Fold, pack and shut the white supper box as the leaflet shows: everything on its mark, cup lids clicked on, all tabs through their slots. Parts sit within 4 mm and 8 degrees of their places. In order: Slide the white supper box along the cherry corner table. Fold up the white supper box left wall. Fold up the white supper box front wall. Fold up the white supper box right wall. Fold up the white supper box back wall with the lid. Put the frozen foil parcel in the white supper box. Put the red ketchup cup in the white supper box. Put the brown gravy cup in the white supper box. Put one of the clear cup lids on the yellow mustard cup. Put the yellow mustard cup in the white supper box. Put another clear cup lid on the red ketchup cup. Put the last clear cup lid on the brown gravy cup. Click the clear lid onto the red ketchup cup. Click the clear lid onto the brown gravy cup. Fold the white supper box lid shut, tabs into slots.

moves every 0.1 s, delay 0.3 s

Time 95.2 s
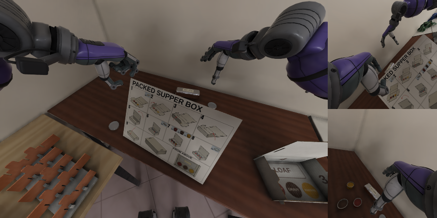C549 R543555349482596523483474595096t515488623i521606624m504606625r487607621e615537273 L472549321521596518427527438015t517474606i517432608m506456574r490460566e385537261 E495550

Re502483497
Re502483497
Re502486497
Re501487498
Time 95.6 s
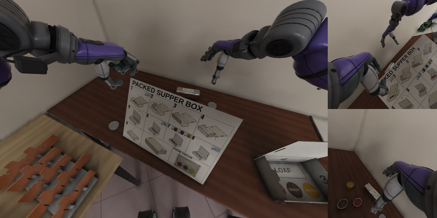C549 R543555349482596523483474595096t515488623i521606624m504606625r487607621e616529271 L472548321521596518427528438015t517474606i517432608m506456574r490460566e385536261 E495550

Re500484498
Re500484498
Re500484498
Re499485498 Le500499500
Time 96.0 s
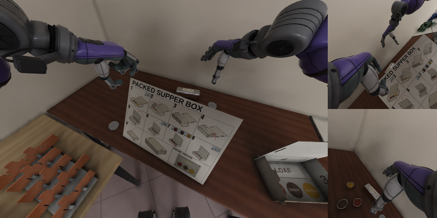C549 R543555349482596523483474595096t515488623i521606624m504606625r487607621e617522270 L472548321521596518427527438015t517474606i517432608m506456574r490460566e385536261 E495550

Re499484497
hold
hold
hold
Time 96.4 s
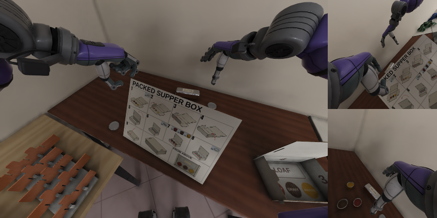C549 R543555349482596523483474595096t515488623i521606624m504606625r487607621e617516269 L472549321521596518427527437015t517474606i517432608m506456574r490460566e385536261 E495550

hold
R499509508500501500500t500502501i500498501m500497500r500497500
R499519516499503501500t500504501i500496501m500495500r500495500
R499529525499505501500t500505501i500496501m500495500r500495500e489503519
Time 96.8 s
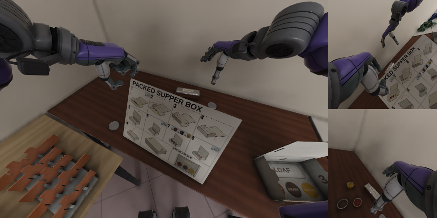C549 R543555349482596523483474595096t515488623i521606624m504606625r487607621e617516269 L472549321521596518427527438015t517474606i517432608m506456574r490460566e385536261 E495550

R498536531499506501500t499507501i500494500m500495500r500495500e485503525
R498539533499506501500i500495500m500495500r500495500
R498539533499506502500m500496500
R498541533500507502500t500501500i500499500
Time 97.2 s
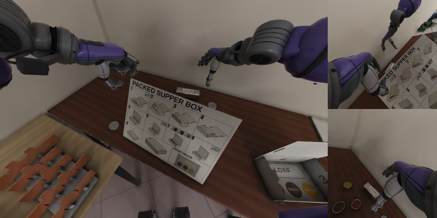C549 R542566359482596522489476596093t515493624i521600625m504601625r487601621e612516277 L472549321521596518427527437015t517474606i517432608m506456574r490460566e385536261 E495550

R498541534500507501500
R498540533500508501500e475518525
R497540532501509501500t500498499i500499500m500499500e473521524
R497540531502511501500t500503501i500497501m500498500e471526522
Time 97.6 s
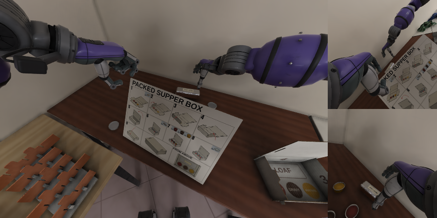C549 R541584374482596522499477597084t515497625i521597625m504597625r487597621e603523289 L472548321521596518427527437015t517474606i517432608m506456574r490460566e385536261 E495550

R497541530502513501500t500501500i501500500m500499500e468529521
R497530524502511501500i500501500
R498522517501507501500m500501500
R500511509501504501500
